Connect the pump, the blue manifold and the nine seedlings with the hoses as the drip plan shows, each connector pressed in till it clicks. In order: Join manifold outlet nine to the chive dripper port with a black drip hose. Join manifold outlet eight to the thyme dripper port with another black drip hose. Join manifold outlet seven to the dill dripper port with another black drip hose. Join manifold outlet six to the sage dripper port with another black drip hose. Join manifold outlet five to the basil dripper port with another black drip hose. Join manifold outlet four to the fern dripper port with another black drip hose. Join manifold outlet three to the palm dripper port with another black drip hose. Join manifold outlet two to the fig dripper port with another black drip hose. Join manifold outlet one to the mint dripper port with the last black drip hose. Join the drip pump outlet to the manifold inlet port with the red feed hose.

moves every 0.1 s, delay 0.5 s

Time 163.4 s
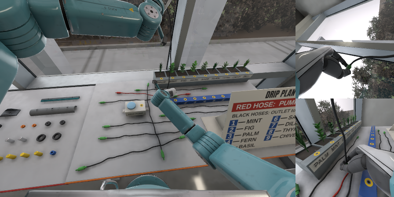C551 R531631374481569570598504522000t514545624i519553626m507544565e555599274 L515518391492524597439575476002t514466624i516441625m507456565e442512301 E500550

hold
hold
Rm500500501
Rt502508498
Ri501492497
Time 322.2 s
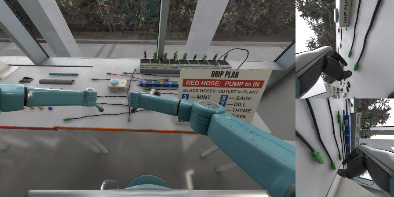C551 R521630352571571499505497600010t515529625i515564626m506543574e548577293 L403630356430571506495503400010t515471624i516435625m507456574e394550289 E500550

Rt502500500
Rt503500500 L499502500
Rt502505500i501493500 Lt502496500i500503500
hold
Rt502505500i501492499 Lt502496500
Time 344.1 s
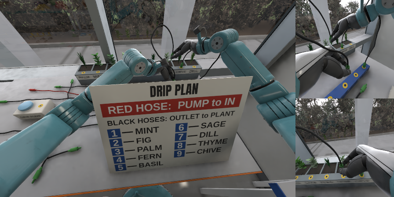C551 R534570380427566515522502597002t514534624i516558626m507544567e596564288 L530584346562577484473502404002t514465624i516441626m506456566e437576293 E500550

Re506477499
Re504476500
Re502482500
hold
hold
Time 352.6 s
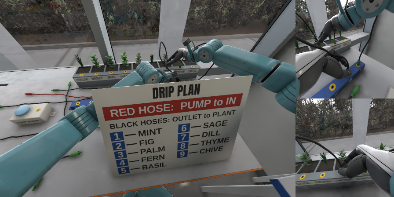C551 R530581383429569515524503597003t515533624i516559625m506543574e598547291 L540594345563576484475501403003t515467624i516440626m507456574e445580290 E500550

Rt503525489i505474488 Lt500495499i500506498m500500501
Ri505476489m500500497 Lt501487496i502514495m500500497
R500501500m500500497 L500501501t501488496i502512496
R502503500t502522491i504479490m500500497 L500503501t500491497i501509497m500500497
R503506500t501519493i503482492m500500497 L500505501t500494498i501507498m500500497
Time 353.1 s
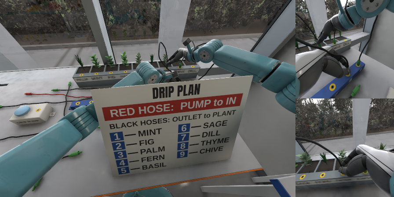C551 R530581383429568515524503597000t515537624i516555625m506543574e598547291 L540594345563576484475501403000t516463624i517444626m507456573e445580290 E500550

R502510500t501515495i502486494m500500497 L500509501t500495499i501505499m500500497
R501511500t500512496i501488496m500500497 L500510501t500496499i501504499m500500497
Rt500510497i500490497m500500497 Lt499497499i500504499
Rt499508497i501492497m500500497 Li500504499m499500500
Rt499507498i501494498m500501498 Li500503499m500500502
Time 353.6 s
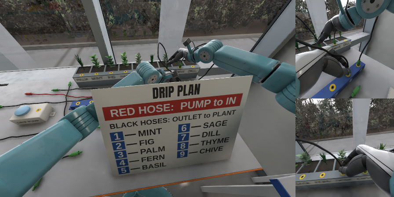C550 R530582383429568516524503597000t516537624i517553625m507544569e599547291 L540594345564575484475501403000t516463624i516445625m507456571e445580290 E500550

Rt498506499i500496499 Lt498498499
Rt498505499m500500501 Lt498498500m500500503
Rt498504499i500497499m500500502 Li500502499
R500511499m500500504 L499510500
R501514499t498503499m500500504 L498513501m500500501
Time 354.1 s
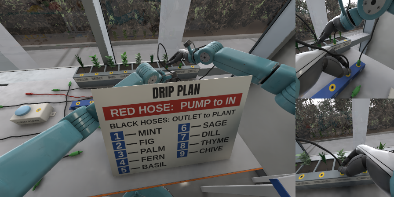C550 R531582384428568516524502597000t517536624i516553625m507544564e599548291 L541595346564575484475502403000t517463624i516445626m506456568e445581290 E500550

R502517498i500498499m500499504 L498515502
R502520499i500498500 L498518502m500500501
R501522499t498503499i500499500m500500502 L498520501i500502500
R500521500m500500502 L498520501t496498499
R500521499 L498519501
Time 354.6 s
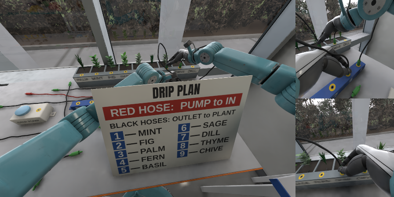C550 R531583384428567516524502597000t517536624i516553625m507544566e599548291 L540595346564575484475502403000t518463625i516445625m506456571e445581290 E500550

Rm500500502
Rt497503500
hold
hold
hold
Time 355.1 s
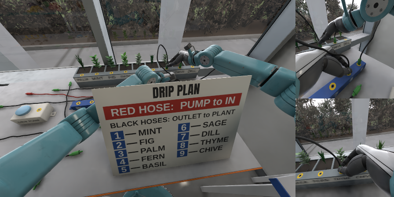C550 R531584384428567517524501597000t518535624i517553625m507543571e599550291 L540597346565574485475503403000t520464625i516444626m506456572e445582290 E500550

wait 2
R499510500t497502499i499500500 L501506501t495499500i500502499e499498502
R498501501t497498499i499505500m500500501 L502500500t500499500i500501500
R499498501t497494499i498511500m500500502 L503491500t505499499i500499500
R500496500t498501499i499505500 L502490499
R504485499t498497500i499507500e503488499 L497483500501501500500t503498499i500499500
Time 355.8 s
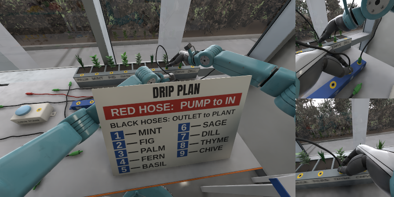C550 R532584384428567517524501597000t518535625i517553625m507544572e600550291 L540598346565575484474502403000t524464624i516443626m506456572e445583290 E500550

R507472497499500499500t500497500i500505500 L491474501501501501500t501501500i500499500
R510461495497500499500t500496500 L486465501500502501500t498507500i499492499
R510456493495498499500 L483462501500504501500t495506500i499493499m500500501
R509453490494496499500 L481464499500506501500t493504500m500500502
R507452488493495499500 L479468497499507500500t494501500i500498500
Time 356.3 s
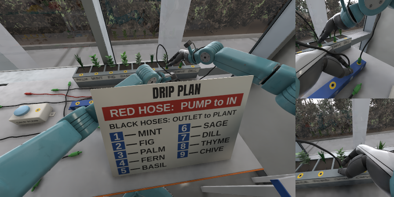C551 R531583383429568515524503597005t516532624i516560625m507544574e599548290 L540596345564576484475501403002t523466624i516441627m506456572e444581290 E500550

R505453485490493499500 L477474494499509499500t496500500
R501455483489490498500 L475480492499511499500i500501500
R497459480488489497500e485473505 L474487492499512499500
R495464477488488496500e482472506 L474491493499513499500t499500500
R493469471488489495500e485476503 L474495496500513499500
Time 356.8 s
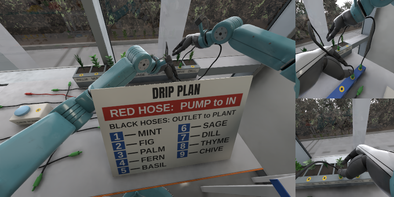C551 R536563380429570510521508597010t515529624i516565625m507544574e602538289 L533579345561577481469501405010t520471624i515435626m506456573e439573294 E500550

R490474465488490493500e488478500 L474497499502513499500
R488482459488492490500e492479498 L474499504505513499500
R486489456489494489500e497482495 L475502509506512500500
R487496458491497489500 L479503511507510501500
R489500463494498490500 L483503511507508501500
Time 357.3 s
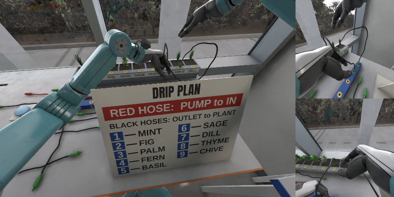C551 R536540369433572484506527596010t515529624i516565625m507544574e596524291 L519569341558575469451501413010t516471624i515435626m506456574e430570296 E500550

R494502478496499493500 L490503508504504501500
R498501493
hold
hold
hold
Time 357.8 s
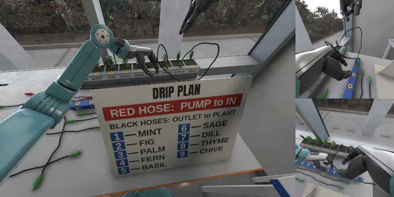C551 R530531347448577462500545590010t515529624i516565625m507544574e594515289 L506569343551578464434508426010t515471624i515435626m506456574e424568295 E500550

hold
R499501501
hold
hold
hold
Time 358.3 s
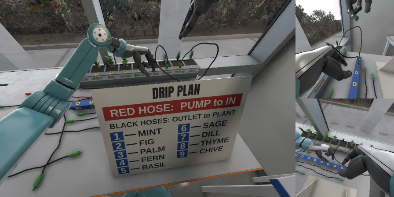C551 R529531341453578459502548588010t515529624i516565625m507544574e594513289 L503570346549580465431511428010t515471624i515435626m506456574e424567295 E500550

B500502500
B498508499
B496518498
B494527497
B493536495
B492543494
B490550494
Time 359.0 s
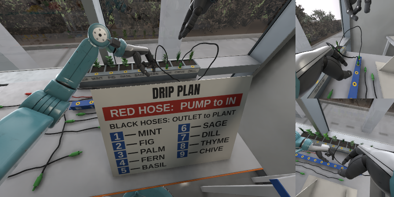C551 R528532341453578459502548588010t515529624i516565625m507544574e593513289 L503570346549580465431510428010t515471624i515435626m506456574e423567295 E500550

B489555493
B488560492
B488563492
B487565492
B487565492
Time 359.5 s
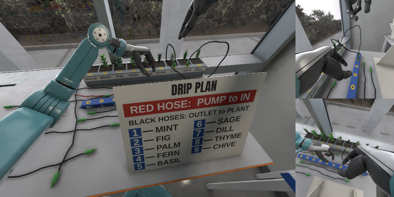C551 R528532341453578459502548588010t515529624i516565625m507544574e593513289 L503570345549580465431510428010t515471624i515435626m506456574e423567295 E500550

B487564492
B488562492
B488559492
B489555493
B490549494
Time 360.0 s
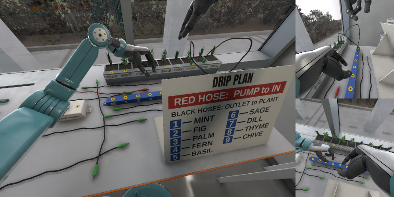C551 R528532341453578459502548588010t515529624i516565625m507544574e594513289 L503570345549580465431510428010t515471624i515435626m506456574e424567295 E500550

B492542495
B493534495
B495526496
B497517498
B498508499
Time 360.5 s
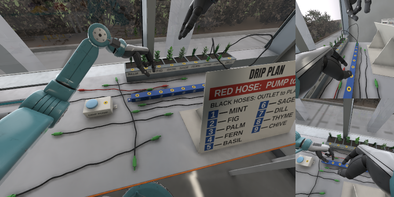C551 R528532341453578459502548588010t515529624i516565625m507544574e594513289 L503570346549580465431511428010t515471624i515435626m506456574e424568295 E500550

hold
hold
hold
hold
hold
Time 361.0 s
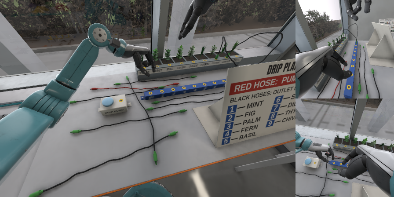C550 R528532341454578459502548588010t515529624i516565625m507544574e594513289 L504570346549580465431511428010t515471624i515435626m506456574e424568296 E500550

hold
R495503485498500496500 L494502506503502501500
R489506469496500491500 L488504513507505501500
R485509457495501488500 L484505518509507502500
R484512452495502487500 L484506521511507503500
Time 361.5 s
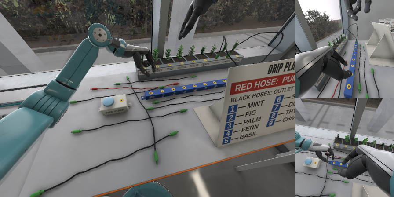C551 R528532341453578459502548588010t515529624i516565625m507544574e594513289 L503570346549580465431510428010t515471624i515435626m506456574e424568295 E500550

R484516450495503486500e496487496 L484507523512506503500
R483518450495504485500 L484508524512506504500
R482520450495505485500 L485508524512505505500
R483522452495506485500 L486509524513505505500
R484523454495507484500 L486510523514505505500
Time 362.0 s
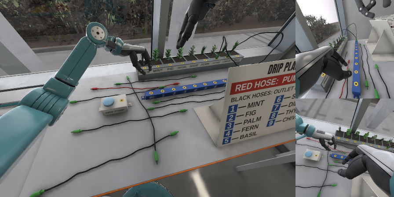C551 R524535328463581455509552585010t515529624i516565625m507544574e594512288 L498572352545584469426516435010t515471624i515435626m506456574e424566296 E500550

R485524457495508484500 L485509522515505506500
R486525461495509484500e465486503 L486509520515504506500
R488525465495510484500e465481498 L487509518515503506500
R490525470496511485500e463485498 L488509516515503507500
R491525475496511485500e464495502 L489510514514502508500
